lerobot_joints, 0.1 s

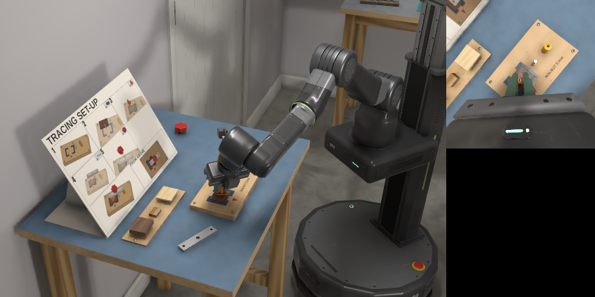R joints -25 65 37 -24 93 122, 725 145 50, -4 -47 -88, -100 9 0, 11. Torso joints 357. Base. Camera 1332 1294 1030, -39 -74 -55, -88 47 0
{"j1.pos": -25.0, "j2.pos": 64.7, "j3.pos": 37.3, "j4.pos": -24.1, "j5.pos": 92.8, "j6.pos": 122.3, "grip.pos": 10, "t1.pos": 357.0, "forward.pos": 0.0, "left.pos": 0.0, "turn_left.pos": 0.0}

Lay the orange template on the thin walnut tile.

{"j1.pos": -25.0, "j2.pos": 64.8, "j3.pos": 37.5, "j4.pos": -24.2, "j5.pos": 92.3, "j6.pos": 122.0, "grip.pos": 6, "t1.pos": 357.0, "forward.pos": 0.0, "left.pos": 0.0, "turn_left.pos": 0.0}
